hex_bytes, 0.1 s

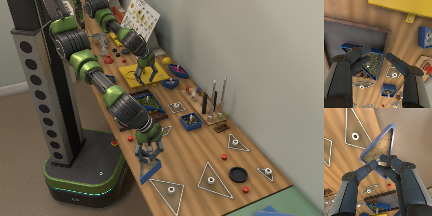R -45 823 756, -3 100 -1, -99 -3 -15, 0, tips 0 -8 145, 12 12 147, -12 1 144. L -77 863 1307, -3 100 -1, 87 3 49, 32, tips 0 25 145, 12 -24 147, -12 -24 146. Base. Camera 1774, 0 62 78, 100 0 0

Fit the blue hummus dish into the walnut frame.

7947DA7F77F98196CAFFF8008008008008008008008008008437E7803800800800BD4800800800800800800800800800800800800
